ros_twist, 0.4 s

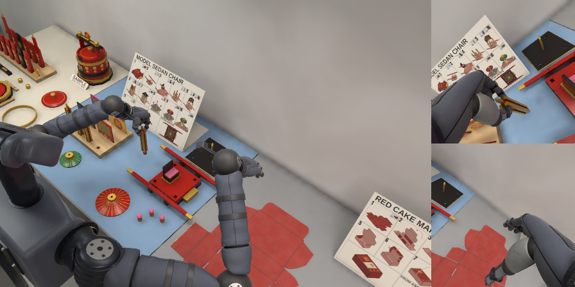R 541 -300 372, 0 0 -100, 100 0 0, 96, tips 15 -12 123, 21 106 124, 4 106 125, -13 107 122, -28 104 102. L 600 216 197, 0 0 -100, -100 0 0, 7, tips 15 -31 124, 16 -61 125, 6 -45 62, -10 -43 56, -22 -41 51. Camera -124 -688 1353, 55 41 -73, 64 -77 6

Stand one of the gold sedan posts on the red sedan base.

right_twist: {linear: {x: 0.000, y: 0.000, z: 0.000}, angular: {x: 0.00, y: 0.00, z: 0.00}}
right_gripper: {position: 0.096}
right_thumb: {thumb_x: 0.000, thumb_y: 0.000, thumb_z: 0.000}
right_index: {index_x: 0.000, index_y: 0.000, index_z: 0.000}
right_middle: {middle_x: 0.000, middle_y: 0.000, middle_z: 0.000}
right_ring: {ring_x: 0.000, ring_y: 0.000, ring_z: 0.000}
right_little: {little_x: 0.000, little_y: 0.000, little_z: 0.000}
left_twist: {linear: {x: 0.097, y: -0.208, z: -0.003}, angular: {x: -0.01, y: -0.02, z: -0.02}}
left_gripper: {position: 0.000}
left_thumb: {thumb_x: 0.000, thumb_y: -0.006, thumb_z: -0.002}
left_index: {index_x: 0.000, index_y: 0.006, index_z: -0.001}
left_middle: {middle_x: 0.000, middle_y: 0.000, middle_z: 0.000}
left_ring: {ring_x: 0.000, ring_y: 0.000, ring_z: 0.000}
left_little: {little_x: 0.000, little_y: 0.000, little_z: 0.000}
